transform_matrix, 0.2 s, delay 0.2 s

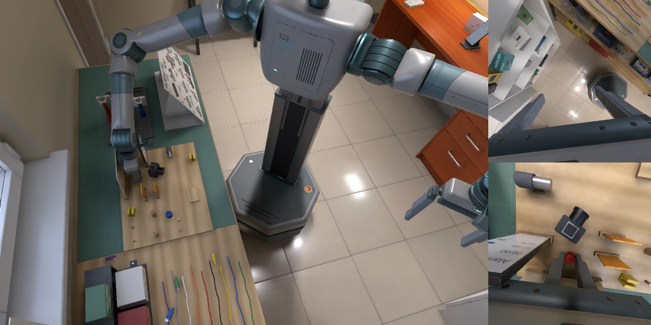R 546 -446 785, 3 -3 -100, 71 70 0, 27. L 433 532 1218, 0 0 -100, 0 -100 0, 128. Base. Camera 930 214 1928, -49 -23 -84, -48 87 5
right matrix: -0.701 0.712 0.026 0.546 0.712 0.702 -0.028 -0.446 -0.038 -0.001 -0.999 0.785; gripper: 0.027
left matrix: 1.000 0.000 -0.002 0.433 0.000 -1.000 -0.001 0.532 -0.002 0.001 -1.000 1.218; gripper: 0.128
base: 0.000 0.000 0.000

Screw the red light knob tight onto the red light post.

right matrix: -0.702 0.712 0.025 0.545 0.712 0.702 -0.029 -0.446 -0.038 -0.002 -0.999 0.802; gripper: 0.017
left matrix: 1.000 0.000 -0.003 0.433 0.000 -1.000 0.000 0.532 -0.003 0.000 -1.000 1.218
